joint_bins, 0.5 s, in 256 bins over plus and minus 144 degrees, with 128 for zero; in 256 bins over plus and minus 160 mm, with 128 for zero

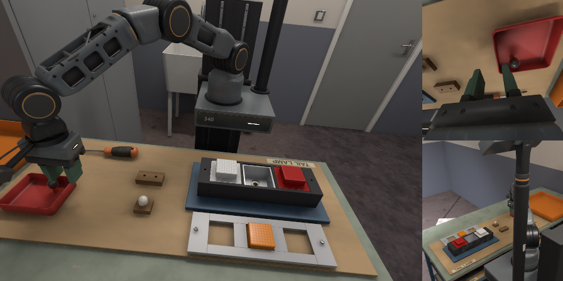R joints 36 60 57 0 64 -36, 548 -357 86, 0 0 -100, 0 -100 0, 36. Torso joints 559. Base. Camera 880 -28 461, -81 0 -58, -7 99 8

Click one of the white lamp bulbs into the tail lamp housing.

119 119 145 128 120 137 98 128 128 128 128
